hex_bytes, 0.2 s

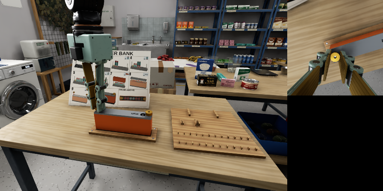R -168 249 498, 0 100 0, 81 0 -59, 22. Base. Camera 363, 0 40 92, 100 -1 0

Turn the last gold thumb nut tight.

800800800800801BDBE83800800800
